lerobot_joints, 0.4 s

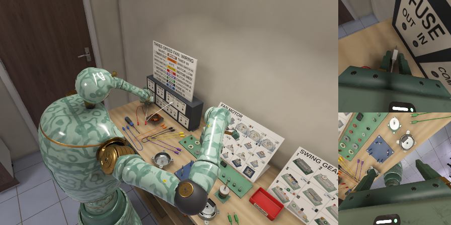R joints 151 73 -123 109 -117 129 -164, 401 -401 311, 0 1 -100, -47 -88 -1, 110. L joints 93 41 -120 68 69 -64 119, 644 449 16, 43 47 -77, 74 -67 1, 22. Torso joints 307. Base. Camera -72 -697 932, 51 61 -60, 79 -62 4
{"right_j1.pos": 150.9, "right_j2.pos": 73.4, "right_j3.pos": -122.6, "right_j4.pos": 108.9, "right_j5.pos": -116.9, "right_j6.pos": 128.7, "right_j7.pos": -164.3, "right_grip.pos": 100, "left_j1.pos": 92.8, "left_j2.pos": 41.5, "left_j3.pos": -119.8, "left_j4.pos": 68.2, "left_j5.pos": 68.7, "left_j6.pos": -64.3, "left_j7.pos": 118.7, "left_grip.pos": 20, "t1.pos": 307.0, "forward.pos": 0.0, "left.pos": 0.0, "turn_left.pos": 0.0}

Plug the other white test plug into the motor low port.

{"right_j1.pos": 150.8, "right_j2.pos": 73.3, "right_j3.pos": -122.6, "right_j4.pos": 108.8, "right_j5.pos": -116.8, "right_j6.pos": 128.6, "right_j7.pos": -164.2, "right_grip.pos": 100, "left_j1.pos": 92.5, "left_j2.pos": 41.2, "left_j3.pos": -119.8, "left_j4.pos": 67.7, "left_j5.pos": 68.7, "left_j6.pos": -64.1, "left_j7.pos": 118.5, "left_grip.pos": 0, "t1.pos": 306.9, "forward.pos": 0.0, "left.pos": 0.0, "turn_left.pos": 0.0}
